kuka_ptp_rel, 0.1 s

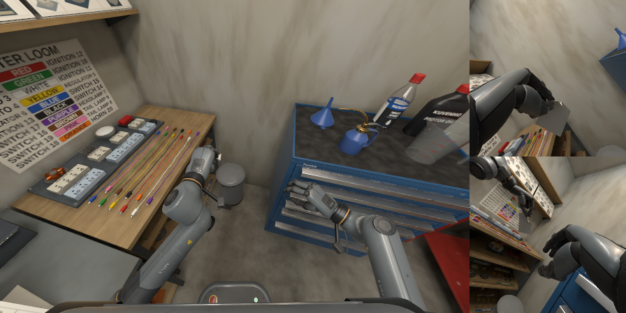R joints -32 18 14 131 102 -54 -73, 419 -210 914, 55 55 -63, 45 45 77, 30, tips 16 24 124, 26 70 125, 6 70 125, -13 40 67. L joints -9 21 -38 129 -44 -40 52, 513 70 1014, 73 -14 -67, -66 11 -74, 0, tips 17 -42 122, 24 -52 124, 6 -50 123, -14 -43 57. Torso joints 670. Base. Head -1 47. Camera 130 -1 1425, 69 -1 -73, -1 -100 0

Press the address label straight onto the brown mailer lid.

R: GRIP(29.9)
SET_base({forward -3.8, left 0.1, turn_left -3.09})
